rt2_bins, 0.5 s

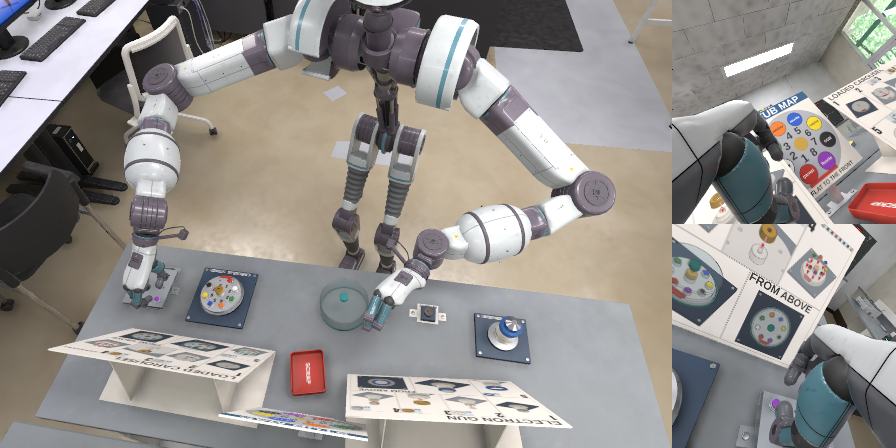R 812 -365 57, 5 -2 -100, 100 2 5, 12, tips 24 35 134, 26 81 135, 9 54 93. L 701 249 174, 76 -13 -64, -63 12 -77, 14, tips 24 -34 133, 26 -83 136, 9 -54 93. Camera 1058 344 1104, -53 -26 -81, -42 91 -2

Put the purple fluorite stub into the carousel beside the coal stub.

0 130 125 119 129 128 132 228 128 128 128 128 128 128 128 128 128 128 128 128 128 128 128 224 128 128 128 128 128 128 128 128 128
